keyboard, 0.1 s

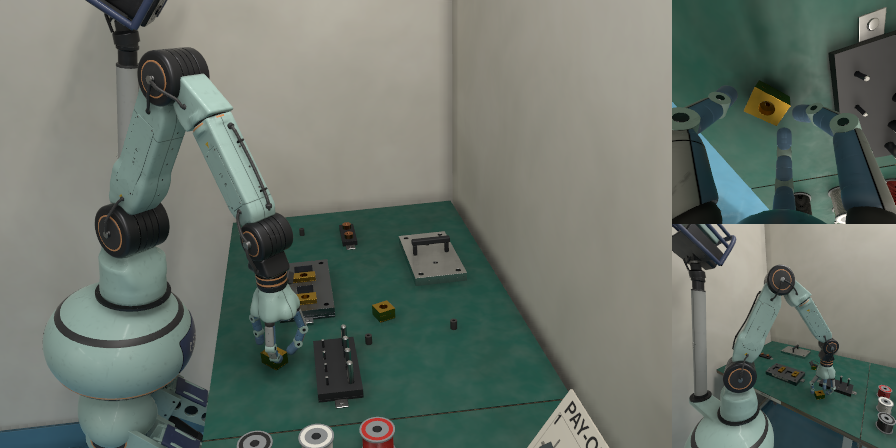R -168 776 1090, -1 100 0, 73 1 -68, 51, tips 0 -62 147, 17 9 146, -16 10 147. Base. Camera 817, -3 42 91, 100 7 0

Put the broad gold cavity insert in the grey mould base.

> a1 f3 s1
